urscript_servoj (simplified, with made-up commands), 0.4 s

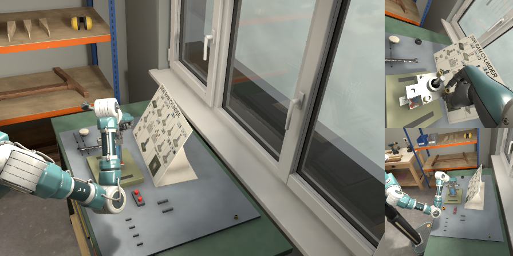R joints 37 21 -14 114 23 -105 18, 565 -150 1004, 4 0 -100, 100 9 4, 1, tips 15 36 125, 16 59 126, 7 45 70, -10 41 62, -22 41 56. Torso joints 696. Base. Camera -525 -883 1920, 77 30 -56, 40 -92 6
servoj([0.6531, 0.3584, -0.2449, 1.9982, 0.4034, -1.8318, 0.3189])
rq_move(253)
set_thumb([0.015, 0.036, 0.125])
set_index([0.016, 0.059, 0.126])
set_middle([0.007, 0.045, 0.070])
set_ring([-0.010, 0.041, 0.062])
set_little([-0.022, 0.041, 0.056])
set_torso([0.696])
set_base([0.000, 0.000, 0.0000])

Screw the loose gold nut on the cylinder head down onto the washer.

rq_move(235)
set_thumb([0.011, 0.032, 0.124])
set_index([0.019, 0.064, 0.125])
set_middle([0.007, 0.045, 0.069])
set_ring([-0.010, 0.041, 0.061])
set_little([-0.021, 0.041, 0.055])
